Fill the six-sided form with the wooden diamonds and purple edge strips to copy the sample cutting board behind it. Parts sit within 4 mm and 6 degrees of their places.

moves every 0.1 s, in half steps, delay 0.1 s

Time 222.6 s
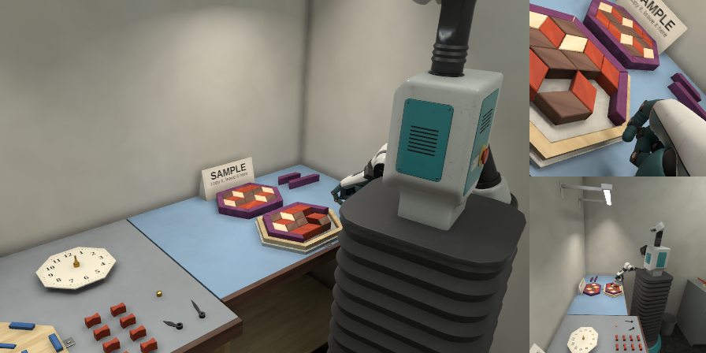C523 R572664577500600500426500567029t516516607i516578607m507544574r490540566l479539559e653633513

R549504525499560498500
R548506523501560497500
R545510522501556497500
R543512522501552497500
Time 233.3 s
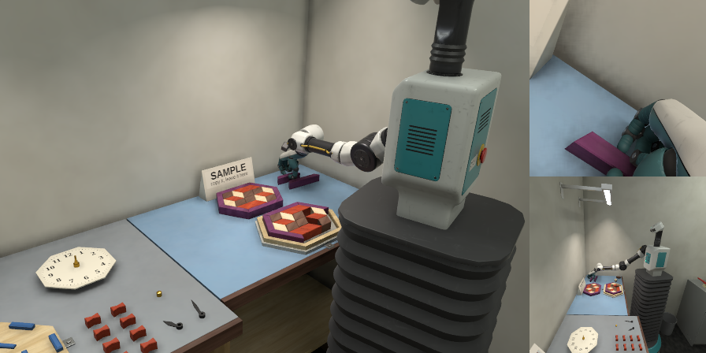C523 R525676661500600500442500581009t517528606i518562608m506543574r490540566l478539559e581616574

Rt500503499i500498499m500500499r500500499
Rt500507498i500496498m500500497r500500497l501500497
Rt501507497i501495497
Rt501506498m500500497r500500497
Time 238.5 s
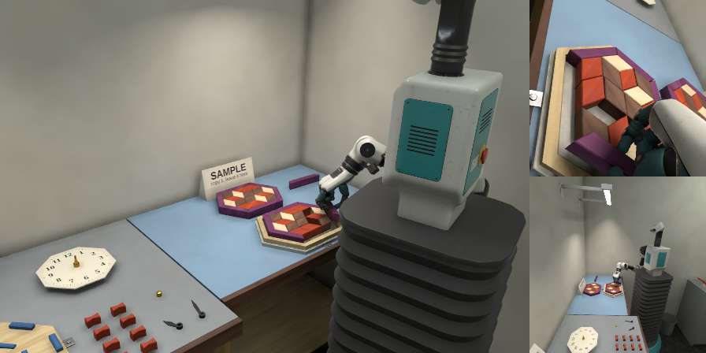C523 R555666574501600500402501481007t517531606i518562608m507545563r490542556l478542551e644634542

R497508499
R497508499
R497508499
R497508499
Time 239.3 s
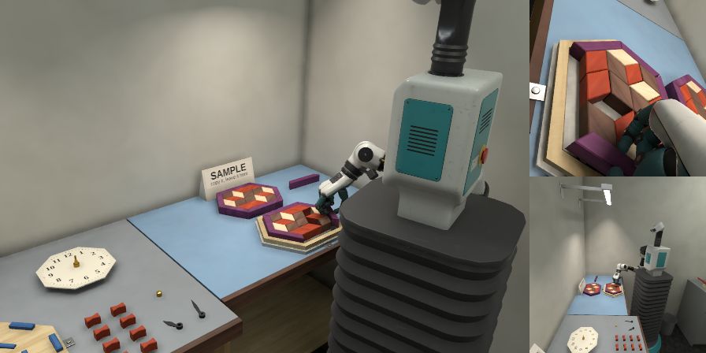C523 R555670575501600500402501481007t517531606i518562608m507545563r490542556l478542551e643635540

Rt500498500i500502500
Rt500496501i500504500
Rt499494500i499506499m500499502r500499501l500499501
Rt500495500m500499505r501497503
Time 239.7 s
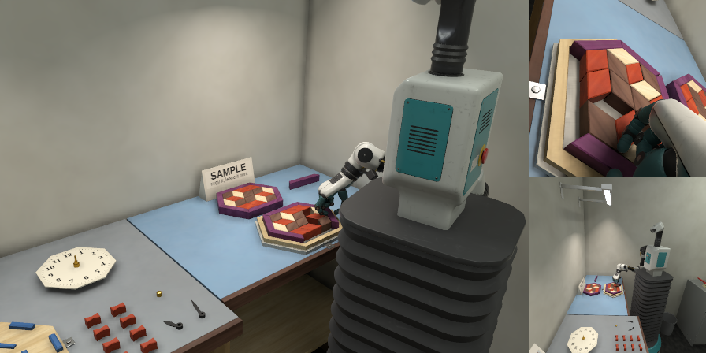C523 R555670575501600500402501481014t517526607i517567608m507545563r490542557l478541551e643635540

Rt500498499m500499506r500499506l500499504
Rm500500506r500499505l501499503
Rm500500506l501499506
Rm500500505r500500502
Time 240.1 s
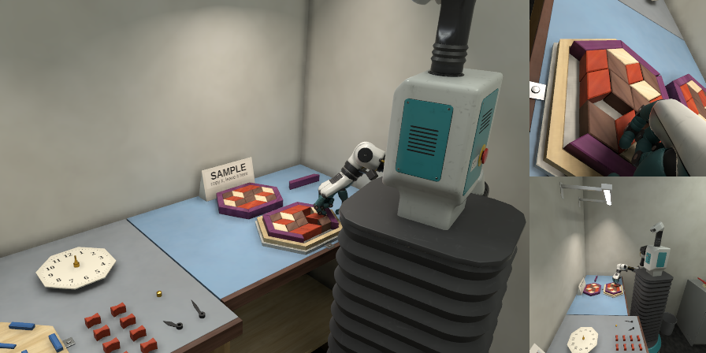C523 R555670575501600500402501481016t517525606i517569607m507544570r490540562l478540555e643635540

Rr500500502l500499504
Rm500500502r500500502l500500502
Rr500500502
Rr500500502l501500501
R496494498
R497490499t500499500i500501500
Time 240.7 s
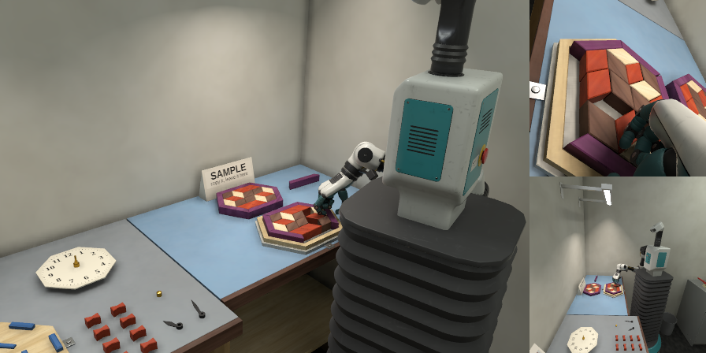C523 R555670575501600500402501481016t517525606i517569607m507544574r490540565l479539559e643635540

R493484516500508500500
R487478538500518500500
R479478568500532500500
R472482595500544500500
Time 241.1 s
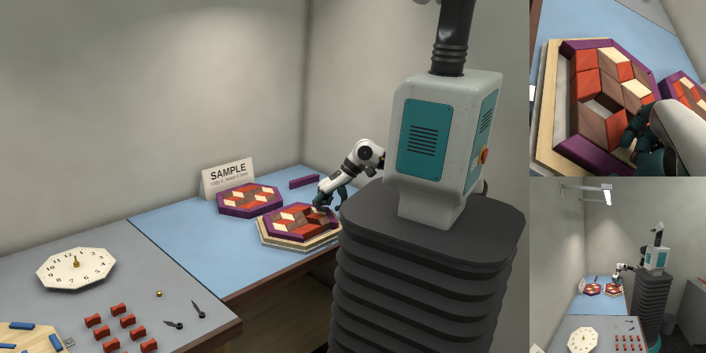C523 R554667580501600500401501489017t517525606i517570608m507544574r490540566l479539560e642634545

R469486610500550500500
R471488617502552499500
R473492620502550499500
R473494617502548499500
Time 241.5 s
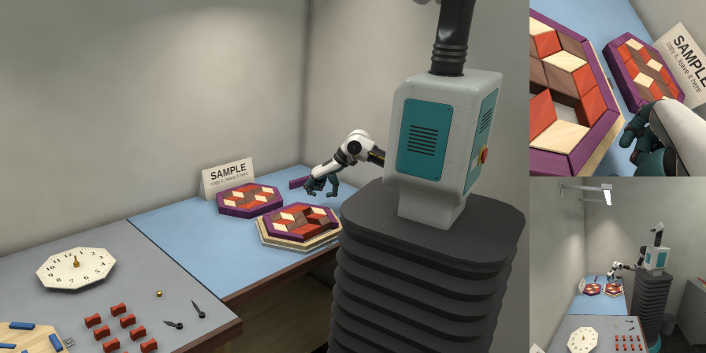C523 R548665602501600499403501523017t517525606i517570608m507544574r490540566l479539560e634633555

R474496619502548499500
R476498618502548499500
R477502620504548500500
R478504617504546500500
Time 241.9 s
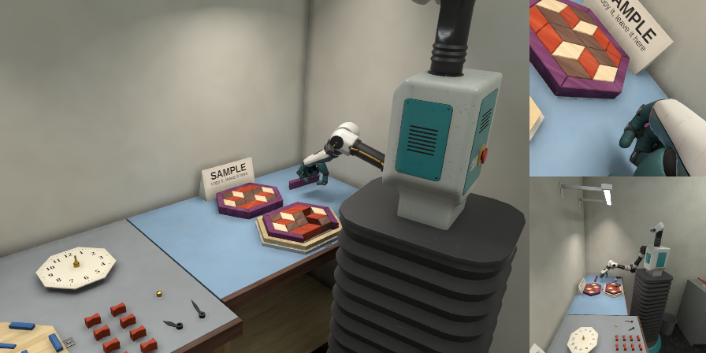C523 R544664627501600498416502554017t517525606i517570608m506544574r490540566l479539560e619632563

R478508610503544501500
R481508603503540501500
R487512577503532501500
R491514549503520501500
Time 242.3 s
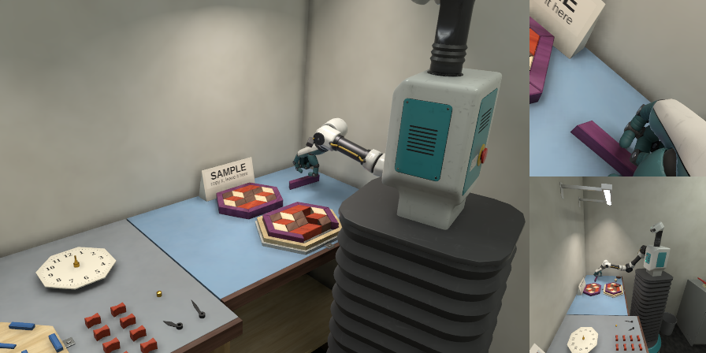C523 R540667650500600499435501576017t517525606i517570608m506544574r490540566l479539560e604627570

R495510524503510501500
R499502505
hold
R500498496502500499500
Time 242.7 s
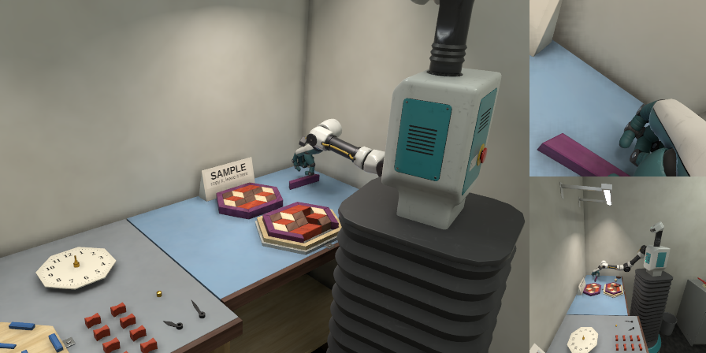C523 R539669655500600500441500580017t517525606i517570608m506544574r490540566l479539560e601626571

hold
hold
hold
hold
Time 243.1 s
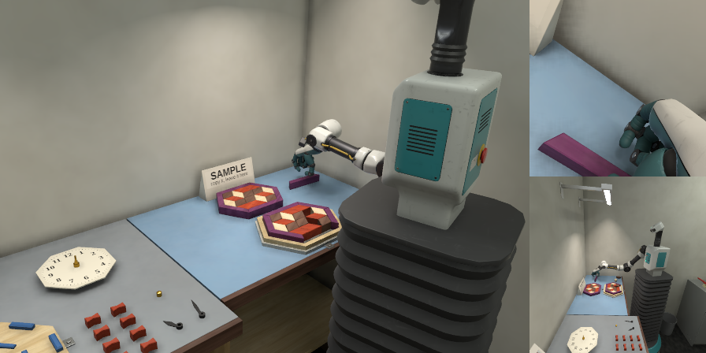C523 R539669655500600500441500581017t517525606i517570608m506544574r490540566l479539560e601626571

R504494495
hold
hold
hold
R501510497
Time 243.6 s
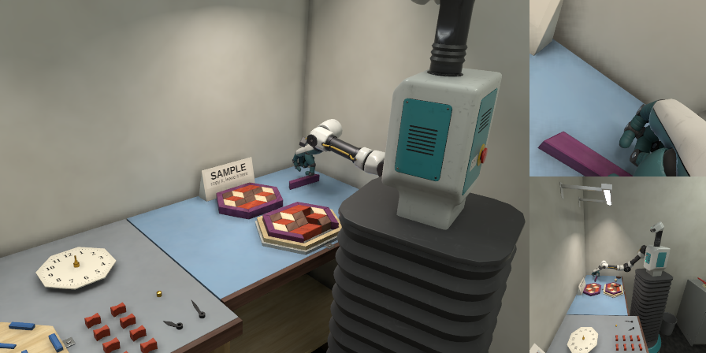C523 R540669655500600500441500581017t517525606i517570608m506544574r490540566l479539560e601626570

R501522495500498500500
R501528495
R500526496t500505500i500495500
R501518497
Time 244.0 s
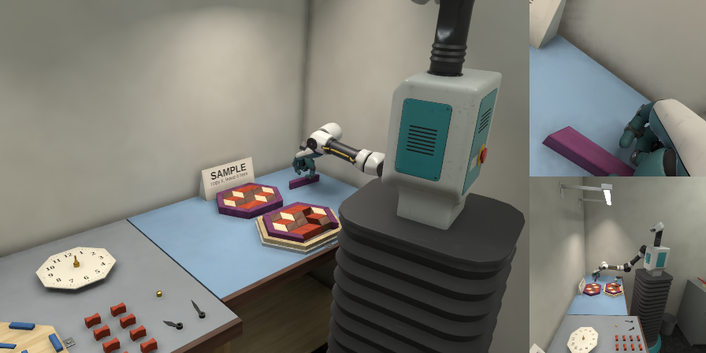C523 R540674654500600500440500580016t517525606i517569608m506544574r490540566l479539560e601627569

R501506497
Ri500495500
R501496497t500501500i500495500
Rt500501500
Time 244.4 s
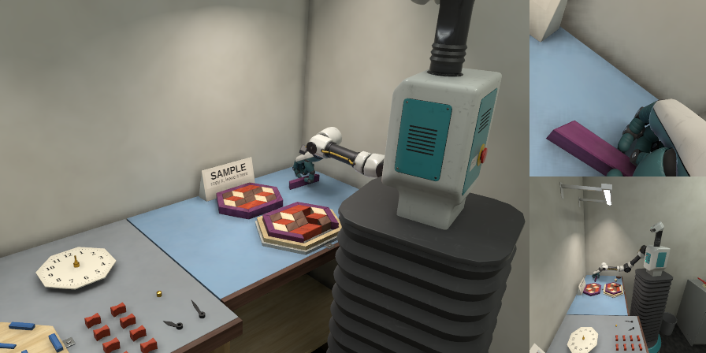C523 R540676654500600500440500580009t517529606i518563608m507544574r490540566l479539560e601627569

Rt500498500i500497500
Rt500501499i500498499
Rt501504499i501496498m500500497r500501498l500500498
Rt501506498i501495497r500500497
